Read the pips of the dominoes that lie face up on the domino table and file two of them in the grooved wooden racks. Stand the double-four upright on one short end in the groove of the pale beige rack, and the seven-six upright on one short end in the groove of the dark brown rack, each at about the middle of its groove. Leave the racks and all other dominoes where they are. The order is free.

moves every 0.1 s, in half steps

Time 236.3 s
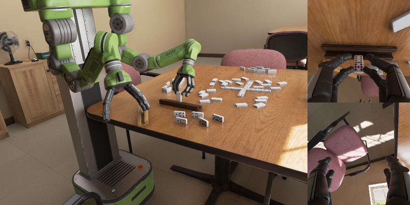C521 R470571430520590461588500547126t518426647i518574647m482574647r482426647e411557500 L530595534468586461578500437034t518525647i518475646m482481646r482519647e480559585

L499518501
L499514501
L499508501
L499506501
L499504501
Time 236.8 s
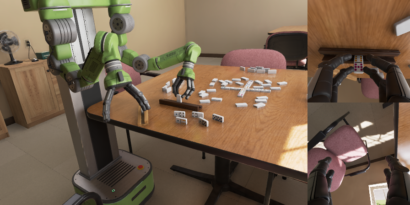C521 R470571430520590461588500547126t518426647i518574647m482574647r482426647e411557500 L530599534468586461578501437034t518525647i518475646m482481646r482519647e479561585

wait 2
Lm500514495r500486495
Lm500505499r500495499
Lm500499500r500501500
Lt500502500i500498500m500499500r500501500
Lt500503500i500497500m500499500r500502500
Lt500504500i500496500m500498500r500502500
Lt500505500i500494500m500493500r500507500
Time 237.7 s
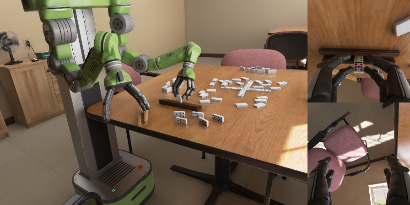C521 R470571430520590461588500547126t518426647i518574647m482574647r482426647e411557500 L530599534468587461578500437041t518528647i518472647m482478647r482522647e479561585

Lt500503500i500497500m500492500r500509500
Lt500501500i500499500
hold
hold
hold
L500482503t500505500i500495500m500494500r500505500
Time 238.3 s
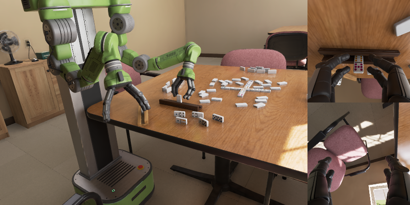C521 R470571430520590461588500547126t518426647i518574647m482574647r482426647e411557500 L530599534468587461578500437045t518530647i518470647m482470647r482530647e479561585

L500464503t500511500i500489500m500489500r500511500
L501452504t500514500i500486500m500486500r500514500
L503448506
L505448509
L505456509
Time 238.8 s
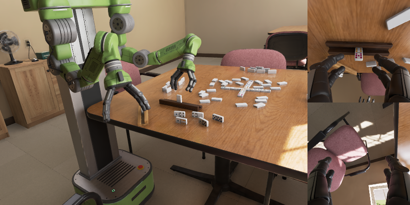C521 R470571430520590461588500547126t518426647i518574647m482574647r482426647e411557500 L531587535469587461578500437073t518545647i518456647m482456647r482544647e480552585

L503474506
L500490503
hold
hold
hold
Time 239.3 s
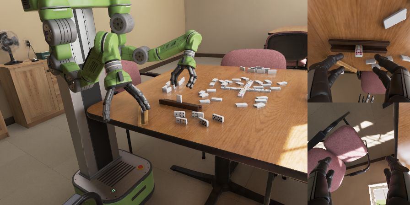C521 R470571430520590461588500547126t518426647i518574647m482574647r482426647e411557500 L531584536468587461578500437074t518545647i518455647m482456647r482545647e481549585

hold
hold
hold
hold
hold
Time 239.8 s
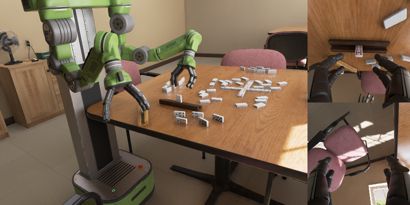C521 R470571430520590461588500547126t518426647i518574647m482574647r482426647e411557500 L531584536468587461578500437074t518545647i518455647m482456647r482545647e481549585

done
